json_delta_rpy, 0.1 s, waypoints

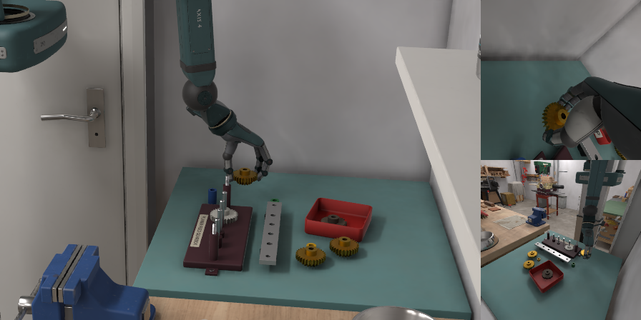R 521 231 66, 0 0 -100, 91 42 0, 47, tips 16 15 124, 21 76 126, 4 77 126. Camera 639 -1455 775, -7 93 -37, 100 9 3

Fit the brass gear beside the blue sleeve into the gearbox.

{"arm": {"position": {"x": -7.8, "y": -28.7, "z": 49.6}, "rotation": {"roll": -0.1, "pitch": 0.1, "yaw": 0.1}, "grip": 0.33, "thumb": {"thumb_x": 0.8, "thumb_y": 16.0, "thumb_z": -2.0}, "index": {"index_x": -0.5, "index_y": -10.5, "index_z": -1.5}, "middle": {"middle_x": 0.3, "middle_y": -6.3, "middle_z": -1.4}}}
